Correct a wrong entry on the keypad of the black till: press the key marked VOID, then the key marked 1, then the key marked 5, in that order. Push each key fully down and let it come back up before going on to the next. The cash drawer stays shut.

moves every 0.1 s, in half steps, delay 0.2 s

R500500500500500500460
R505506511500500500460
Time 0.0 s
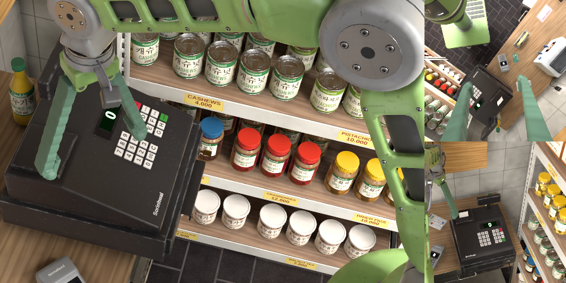C553 R477740418500600500417500445140e556619378

R511512529500500500460
R517522550498500498500
R521532567498500498460
R525540581498498498460
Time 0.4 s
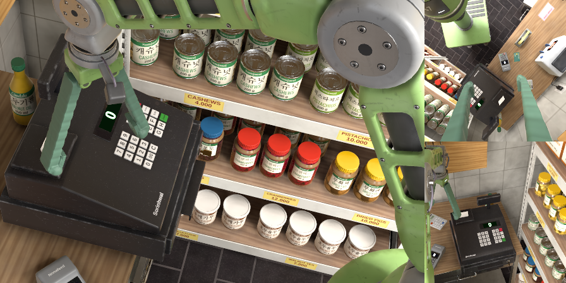C553 R479741423500600500417500445131e556620380

R531542590498498498460
R532544592498498498460
R530548592500498498460
R528548592500500498460
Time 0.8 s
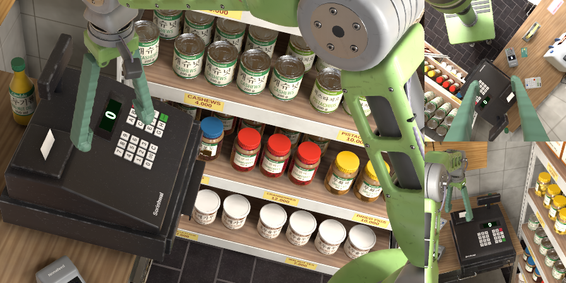C553 R485751443502600496417500444092e553627393

R528548592500500498460
R528550592500498496460
R527552589500498496460
R525556587500498498460
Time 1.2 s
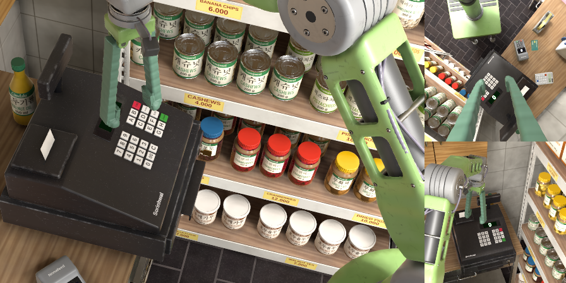C553 R491761460504600495418500443060e551634403

R523558587500498498460
R521562585500500498462
R517566582500500498500
R512568574
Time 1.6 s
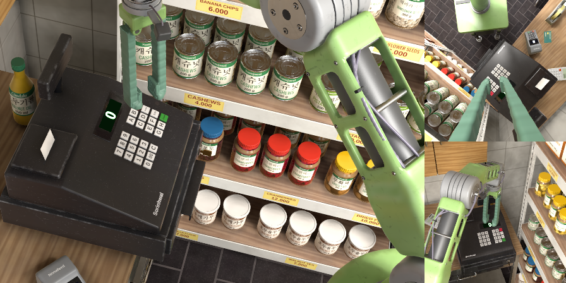C553 R496773480506600493419501442024e548647417

R507568563502498498500
R501560544
R495550526
R495534512500500500500
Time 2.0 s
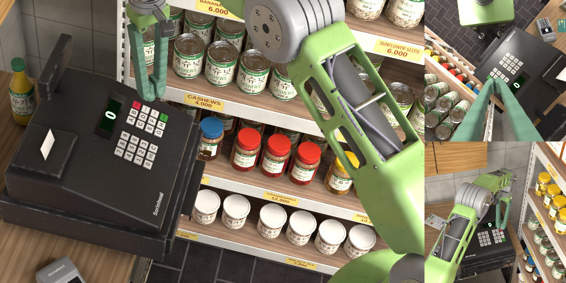C553 R499788494508599492419502441000e546666429

R493518505
R496508504
hold
hold
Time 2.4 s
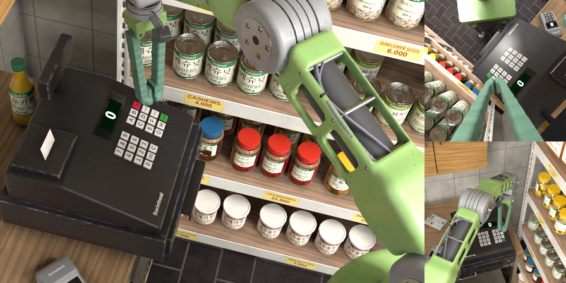C553 R498794497509599491419502441000e545675433

hold
hold
hold
R498510500
R494518501
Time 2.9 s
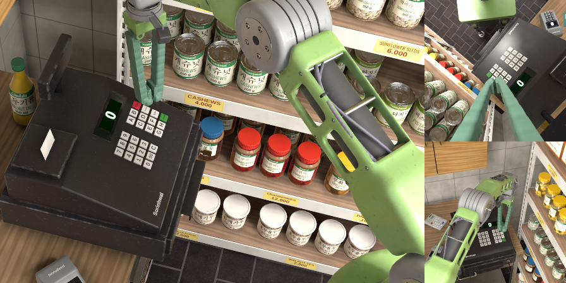C553 R498794497508599492419502441000e545675433

R492524501
R492526503
R492528503
R492528503
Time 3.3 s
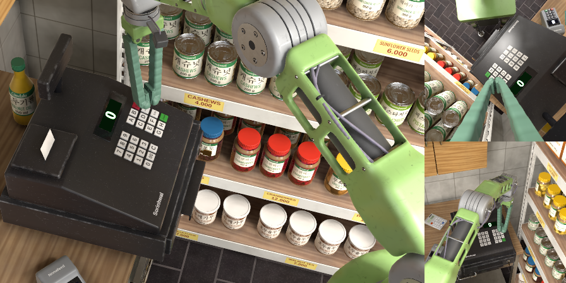C553 R496799497509599492419502441000e543680434

R494520501
R498508500
R502496498
R507482493
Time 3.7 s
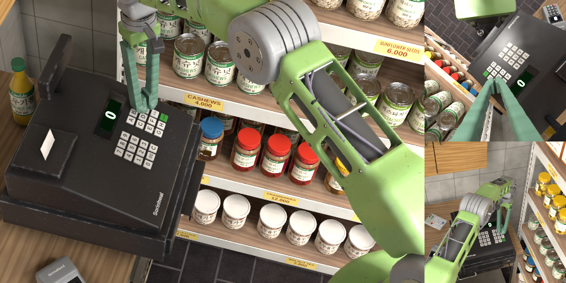C553 R495802498508599492419502441000e542683434

R512478465
R513482435
R511492415
R510500409
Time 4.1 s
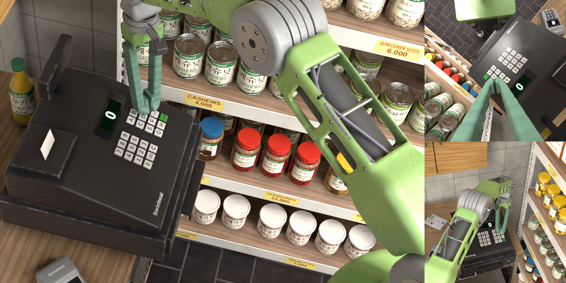C553 R497799493508599492419502441000e543676432

R510506409
R507512414
R504518426
R500522442
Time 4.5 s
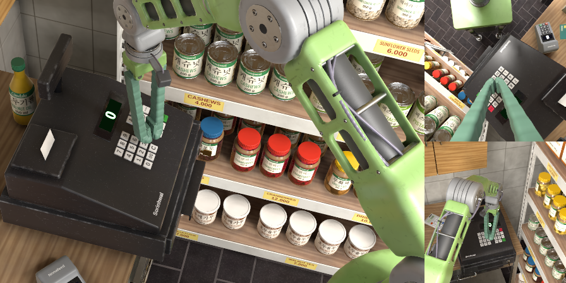C553 R499799473508599493419502441000e543660423

R497526468
R493528491
R494520501
hold
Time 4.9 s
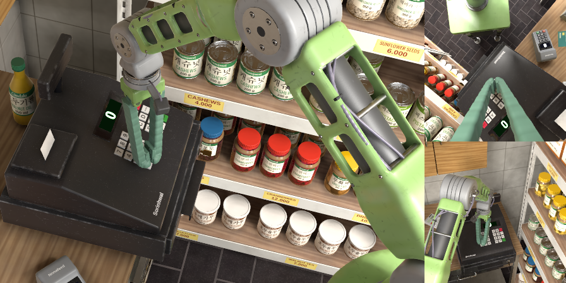C553 R499805463509599492419503441000e541657419

R500496500
R504482502
R499474512
R489474523
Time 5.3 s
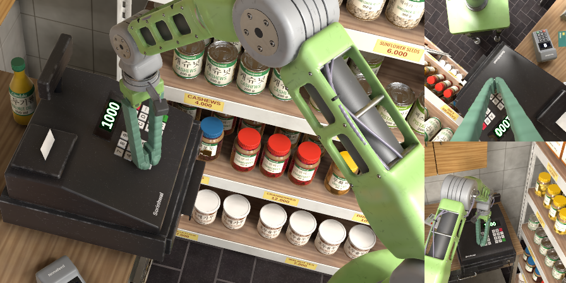C553 R499804463509599492419502441000e541657419

R481488530
R481504528
R486518519
R489524509
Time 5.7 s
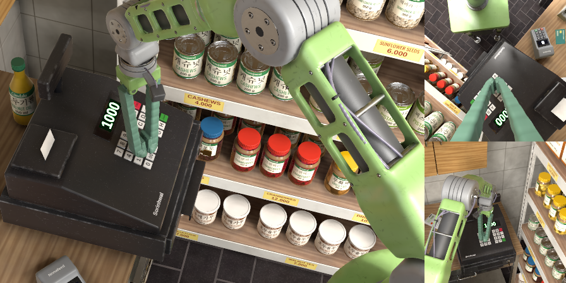C553 R496801468509599492419502441000e542657420

R494520501
R496506500
R502492500
R506476499
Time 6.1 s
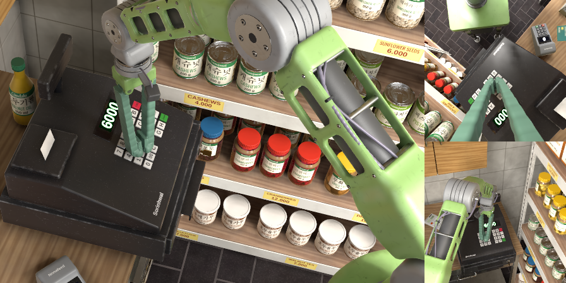C553 R495804470509599492419502441000e540662422

R506476499
hold
hold
R500500500
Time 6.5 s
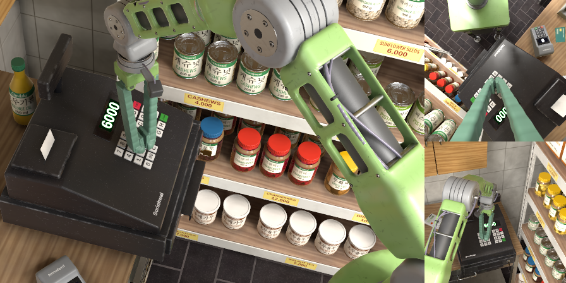C553 R496800469508599492419502441000e541659421

hold
hold
R504482498500500500540
R512460497500500500540
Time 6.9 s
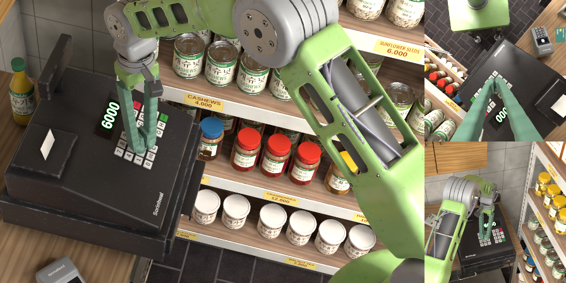C553 R496800469508599492419502441000e541659421

R521438496500500500540
R525426495500500500540
R527416495500500500540
R527414493500500498540
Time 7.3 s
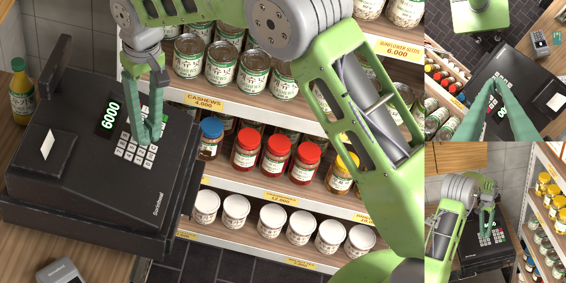C553 R499790469508599492419502441000e544653418

R525424495498500498540
R519438496498500498540
R514454498498500498540
R510470497498500498540
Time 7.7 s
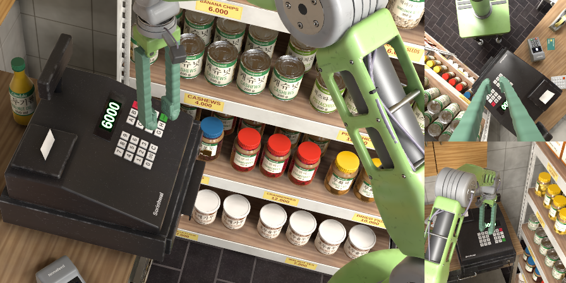C553 R504773468508599493419502441031e552641413

R504486498500500500540
R500496500500500500540
R500500500500500500540
R500502502500500500540
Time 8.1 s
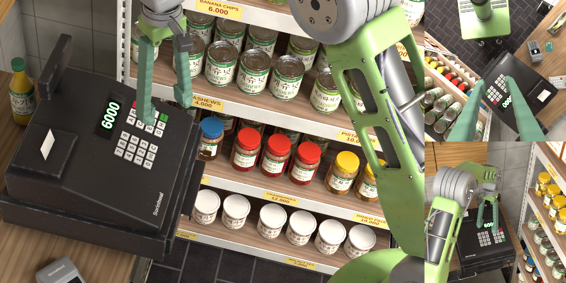C553 R506767467508599493419502441071e554636411

R500500500500500500540
R500500500500500500540
R500500500500500500540
R500500500500500500533
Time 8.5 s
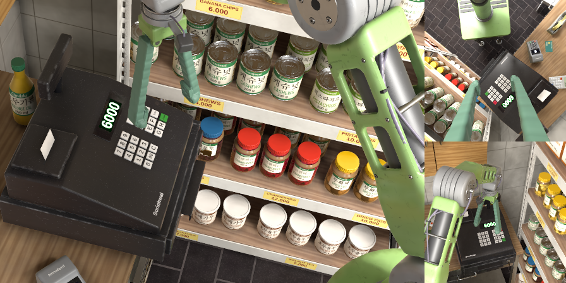C553 R506767467508599493419502441103e554637411

R500500500
hold
hold
hold
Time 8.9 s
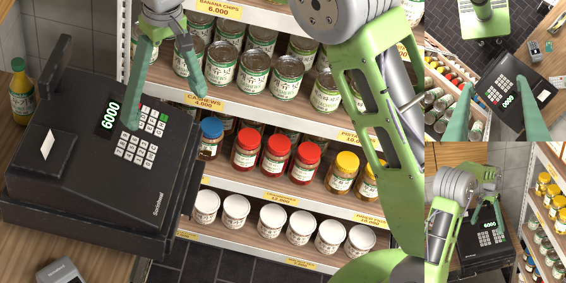C553 R506767467508599493419502441138e554636411

hold
hold
hold
hold
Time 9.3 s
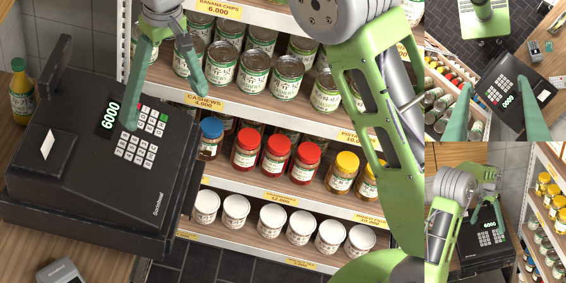C553 R506767467508599493419502441140e554637411

hold
hold
hold
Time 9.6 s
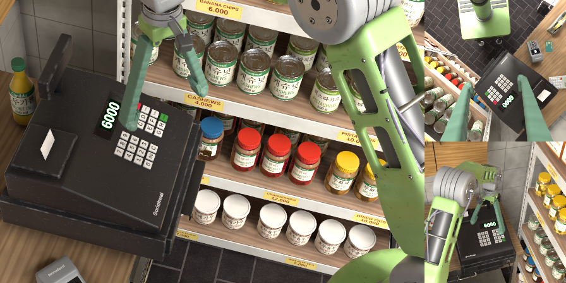C553 R506767467508599493419502441140e554637411

hold
hold
hold
hold
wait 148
done
